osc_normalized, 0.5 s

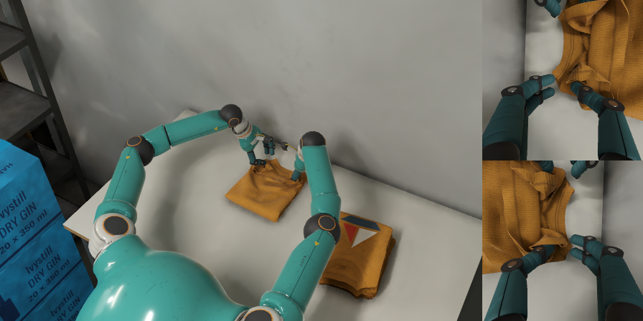R 724 75 48, 29 36 -89, 93 12 35, 24, tips 0 -21 146, 12 20 147, -12 20 147. L 713 197 48, 38 -28 -88, -93 -12 -36, 23, tips 0 21 145, 12 -20 146, -12 -20 146. Camera -362 -589 1327, 55 46 -70, 60 -80 -5

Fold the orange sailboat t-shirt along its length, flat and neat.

[0.111, 0.009, -0.005, 0.013, -0.077, 0.003, 0.62, 0.000, 0.000, 0.000, 0.000, 0.000, 0.000, 0.000, 0.000, 0.000, 0.112, 0.009, -0.005, 0.011, -0.069, -0.001, 0.62, 0.000, 0.000, 0.000, 0.000, 0.000, 0.000, 0.000, 0.000, 0.000]
